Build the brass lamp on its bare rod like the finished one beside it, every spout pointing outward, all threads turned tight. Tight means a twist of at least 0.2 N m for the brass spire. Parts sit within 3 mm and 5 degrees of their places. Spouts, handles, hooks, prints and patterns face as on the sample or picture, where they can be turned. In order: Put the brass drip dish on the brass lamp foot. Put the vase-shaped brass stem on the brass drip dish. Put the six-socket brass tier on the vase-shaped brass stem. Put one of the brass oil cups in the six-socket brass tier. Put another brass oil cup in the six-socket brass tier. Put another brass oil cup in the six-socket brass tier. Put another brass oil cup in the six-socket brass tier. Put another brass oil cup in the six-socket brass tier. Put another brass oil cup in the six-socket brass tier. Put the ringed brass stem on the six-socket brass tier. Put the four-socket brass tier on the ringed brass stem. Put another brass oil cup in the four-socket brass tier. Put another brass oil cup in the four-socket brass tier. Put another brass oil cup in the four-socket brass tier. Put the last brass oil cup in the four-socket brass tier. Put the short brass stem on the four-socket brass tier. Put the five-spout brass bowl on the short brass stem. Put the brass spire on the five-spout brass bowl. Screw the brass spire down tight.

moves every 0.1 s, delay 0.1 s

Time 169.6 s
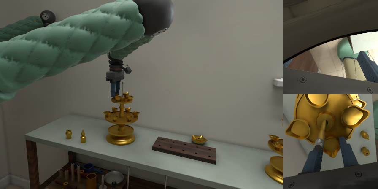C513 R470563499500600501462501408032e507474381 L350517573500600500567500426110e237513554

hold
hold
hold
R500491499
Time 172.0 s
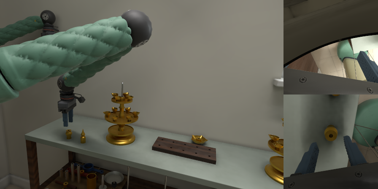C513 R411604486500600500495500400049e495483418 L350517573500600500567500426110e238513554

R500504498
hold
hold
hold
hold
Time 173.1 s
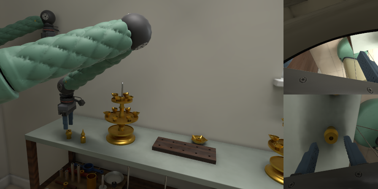C513 R410605487500600500495500400049e495484419 L350517573500600500567500426110e238513554

R500504498
R501511497
R501518498
R500521499
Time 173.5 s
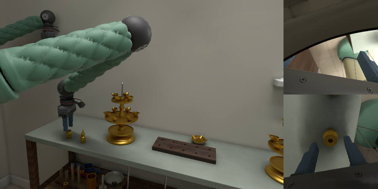C513 R411610486500600500495500400049e495487420 L350516573500600500567500426110e238513554

R500519499
R500514499
R500508499
R500504499
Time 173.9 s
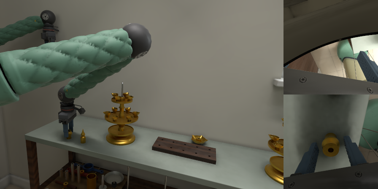C513 R411617486500600500495500400049e495492423 L350517573500600500567500426110e238513554

hold
hold
R500498499501499500460
R500498499500499500460
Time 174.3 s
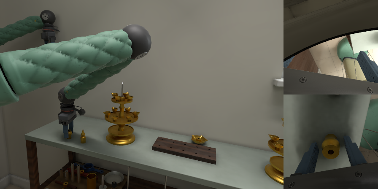C513 R411617486500600500496500400047e495492423 L350517573500600500567500426110e238513554

R499499498500500500460
R499499499500500500490
R500499499500500500490
R500499499500500500490
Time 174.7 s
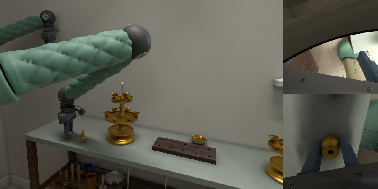C513 R411617486500600500496500400035e495493423 L350517573500600500567500426110e238513554

hold
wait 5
R500495498
R500490498e500497499
R501478499e499488495
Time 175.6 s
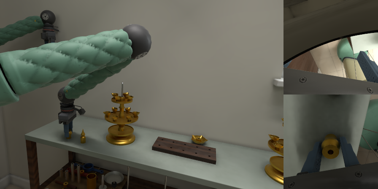C513 R411616486500600500496500400035e495491422 L350517573500600500567500426110e238513554

R503466499e502482488
R513455498e507479477
R525447498e511477466
R533446498e513478460
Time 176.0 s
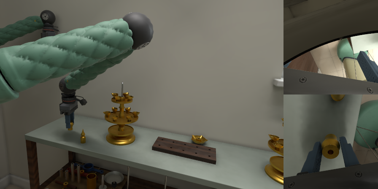C513 R416598486500600500496500400035e497481411 L350517573500600500567500426110e238513554

R535447498e513482460
R537447499e511484461
R537447500e509486463
R536449499e508488465
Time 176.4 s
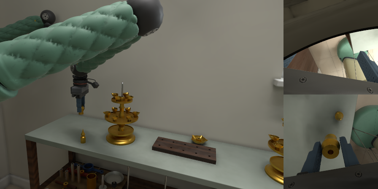C513 R432576486500600500496500400035e502472392 L350517573500600500567500426110e237514554

R536448499e506489467
R538446499e505489468
R537447498e503491472
R537446499e502491475
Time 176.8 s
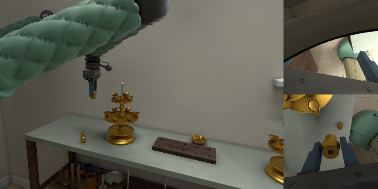C513 R448554485500600500496500400035e504466376 L350516573500600500567500426110e237513554

R537448499e501493479
R537448499e500493482
R536452498e499494486
R534464498e501498490
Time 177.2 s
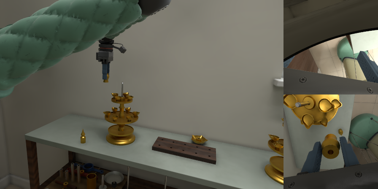C513 R464533485500600500496500400035e504463365 L350517573500600500567500426110e237514554

R527481498e502503497
R517498499e503506502
R506509499e503507507
R500508499e502505508
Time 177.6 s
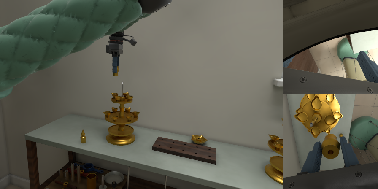C513 R472530485500600500496500400035e505464363 L350517573500600500567500426110e237514554

hold
hold
hold
R500499498
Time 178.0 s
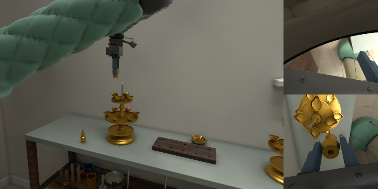C513 R471531485500600500496500400035e505464363 L350517573500600500567500426110e237514554

hold
hold
R500499498
hold
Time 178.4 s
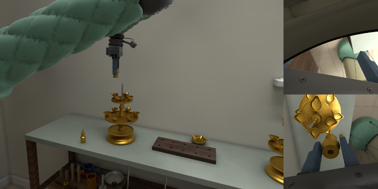C513 R471532485500600500496500400035e505464363 L350517573500600500567500426110e237514554

hold
hold
R505499506
R512500514
R517503522501500500500
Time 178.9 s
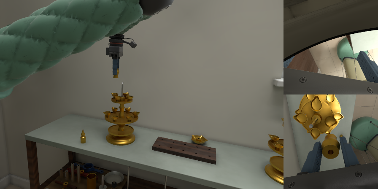C513 R473532487500600500496500400035e505465365 L350516573500600500567500426110e237514554

R519505523
R512508515501500500500
R504509504
R500505498
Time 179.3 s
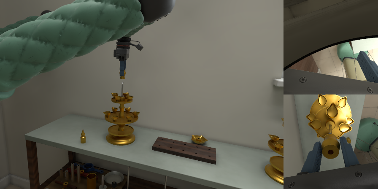C513 R479535495500600501496500400035e506468370 L350517574500600500567500426110e237514554

hold
hold
hold
R500499499
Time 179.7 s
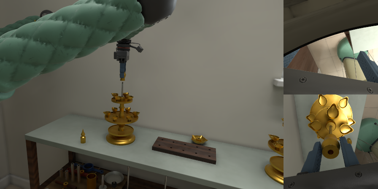C513 R479536495500600501496501400035e506468370 L350516573500600500567500426110e237514554

hold
R500499498
R500501497
R500503498
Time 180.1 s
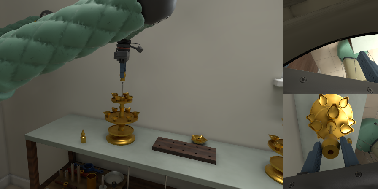C513 R479537495500600501496501400035e506468370 L350517573500600500567500426110e237514554

R500504499
R500504499
R500504498
R500504498e500503508
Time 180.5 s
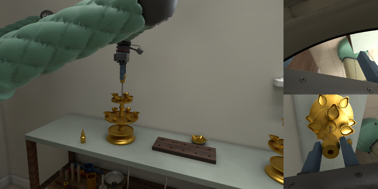C513 R479539495500600501496501400035e507470371 L350517573500600500567500426110e237514554

Re499502508
hold
hold
hold
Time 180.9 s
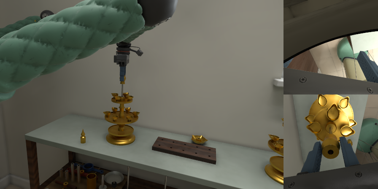C513 R479540495500600501496501400035e506469371 L350517573500600500567500426110e237514554

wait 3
R500497498
hold
hold
R500499498
R500504498
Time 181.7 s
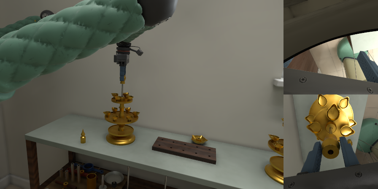C513 R479540495500600501496501400035e506469371 L350517573500600500567500426110e237514554

R500510498
R500521499
R499529499
R499529498
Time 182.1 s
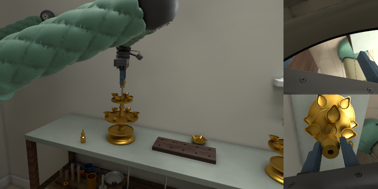C513 R479549495500600501496501400035e508473372 L350517573500600500567500426110e237514554

R500523498e503511511
R500514499e502508510
R499508498e501506509
R499505498e501506508
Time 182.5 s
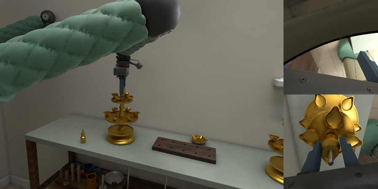C513 R479557495500600501496501400035e509476373 L350517573500600500567500426110e237514554

R500502498e501506507
R500500499500500501500e500504508
hold
hold
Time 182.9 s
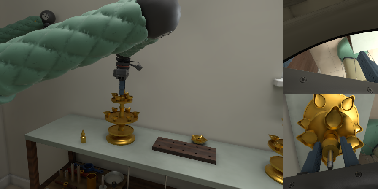C513 R479558495499600501496501400035e509476374 L350517573500600500567500426110e237514554

hold
R500499498500500500513
hold
hold
hold
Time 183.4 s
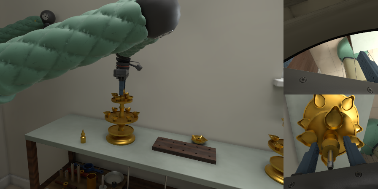C513 R479558495499600501496501400048e509476374 L350517573500600500567500426110e237514554

R500492498
R500479498
R504464498501501500486
R512452498500502500500
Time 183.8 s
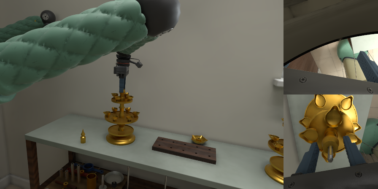C513 R480551495499600501495501400048e508473372 L350517573500600500567500426110e237514554

R528452497500506500500
R546465496500511500500
R560479496500518500500e501500495
R565487496500523500500e501501499
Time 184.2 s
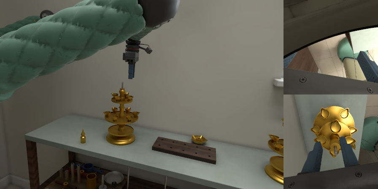C513 R497536494499600501480501402034e508470366 L350516573500600500567500426110e237513554

R564495496500526500500e502505503
R561506496500527500500e503509507
R560518497500528499500
R554529498500527499500
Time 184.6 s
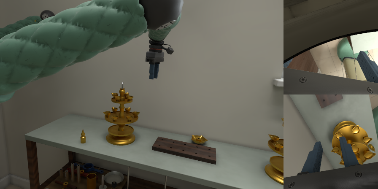C513 R524538492499600501444500417034e509473365 L350517573500600500567500426110e237514554

R550540499500527499500
R544546499500527500500
R541550499500527500500
R540550499500527499500
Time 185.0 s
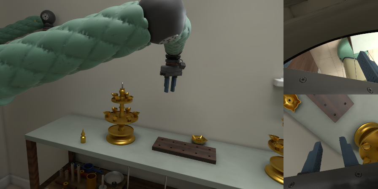C513 R544557492499600501415499447034e513482369 L350517573500600500567500426110e237514554

R538549501500527499500e504526526
R540549501500528499500
R541547502500527499500
R544546502500527500500
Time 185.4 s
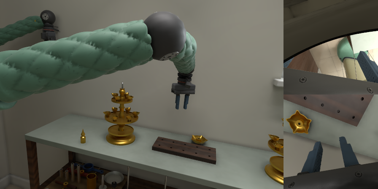C513 R561578493500600500401500484034e515492377 L350517573500600500567500426110e237514554

R547545504500525500500
R548541505500521500500
R542542505500517499500
R530542503501510499500
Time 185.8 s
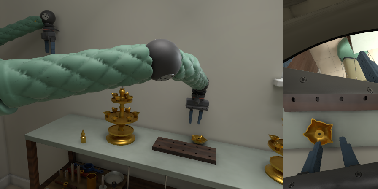C513 R581597495499600500401499517034e515508390 L350517573500600500567500426110e237514554

R518537501501505499500
R507526499
R501514499
R499505498500500500500
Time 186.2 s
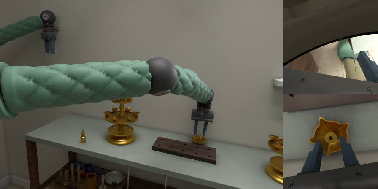C513 R586610495500600500402500521034e515518395 L350517573500600500567500426110e237514554

hold
R499498499
hold
hold
hold
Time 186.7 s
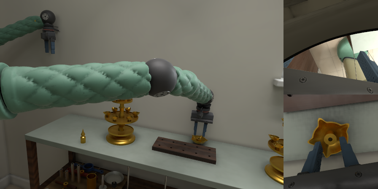C513 R586610495499600500402499521034e515518395 L350517573500600500567500426110e237514554

hold
R499498498
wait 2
R499499499
R499500499
R500504499
R501509498
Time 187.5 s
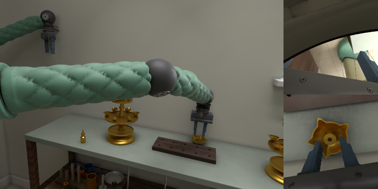C513 R586611495499600500402499521034e515518395 L350517573500600500567500426110e237514554

R500513499
R500512499
R499509498
R499504498
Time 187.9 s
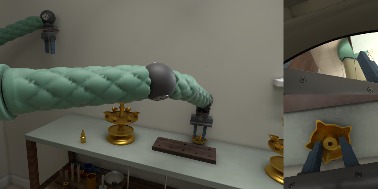C513 R586617495499600500402499521034e515522396 L350517573500600500567500426110e237514554

hold
R500499498500500499466
hold
R500499499500500500500
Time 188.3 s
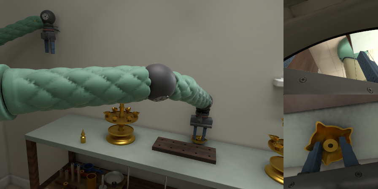C513 R586617495500600500402500521034e515522396 L350517573500600500567500426110e237514554

hold
hold
R499499498
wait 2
R499495498
